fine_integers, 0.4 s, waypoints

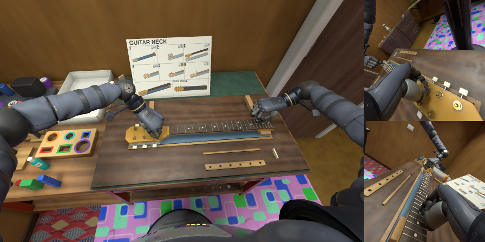R 469 -396 931, -7 33 -94, 9 94 33, 0, tips 21 44 80, 19 40 121, 6 43 75, -10 40 66, -22 39 60. L 475 53 922, 0 0 -100, 66 75 0, 1, tips 16 -36 124, 16 -58 125, 6 -45 63, -10 -43 55, -22 -42 51. Base. Head -9 54. Camera 121 -10 1493, 58 -9 -81, -16 -99 0
46879,-39562,93135,-1152,-30165,-5156,0,2099,4419,8024,1869,3972,12102,579,4320,7453,-1001,4018,6601,-2196,3875,6013,47509,5310,92240,10995,29381,-23,75,1587,-3588,12406,1607,-5821,12477,615,-4503,6257,-1003,-4330,5545,-2188,-4173,5061,0,0,0,-1572,9433

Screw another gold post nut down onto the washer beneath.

46872,-39629,92756,-1160,-30135,-5160,23,2096,4432,8030,1771,4201,12193,577,4313,7455,-1001,4024,6595,-2252,3829,6051,47373,5175,92146,22265,22167,29,41,1646,-4712,12038,1770,-4833,12123,610,-4504,6245,-1016,-4359,5520,-2139,-4140,5121,0,1,-2,-1565,9432
